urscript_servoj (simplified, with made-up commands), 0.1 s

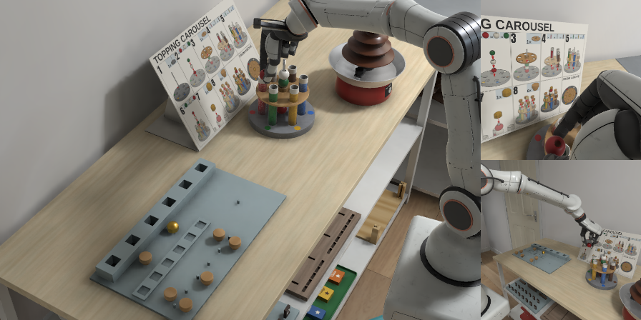R joints 28 15 94 -27 41 34, 660 -319 225, 15 12 -98, 53 -85 -2, 12, tips 22 43 176, 22 88 178, 10 64 89, -14 61 80, -31 59 72. Torso joints 420. Base. Camera 114 1178 1290, 29 -70 -66, -92 -39 0
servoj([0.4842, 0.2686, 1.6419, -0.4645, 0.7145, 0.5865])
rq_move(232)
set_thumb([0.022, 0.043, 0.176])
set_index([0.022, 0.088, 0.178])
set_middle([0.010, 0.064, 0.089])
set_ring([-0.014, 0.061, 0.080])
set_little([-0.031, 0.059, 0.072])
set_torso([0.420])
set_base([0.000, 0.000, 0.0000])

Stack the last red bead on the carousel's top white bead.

servoj([0.5870, 0.3014, 1.5746, -0.3250, 0.7112, 0.3699])
rq_move(255)
set_thumb([0.022, 0.049, 0.175])
set_index([0.023, 0.083, 0.176])
set_middle([0.009, 0.064, 0.089])
set_ring([-0.014, 0.060, 0.080])
set_little([-0.030, 0.059, 0.073])
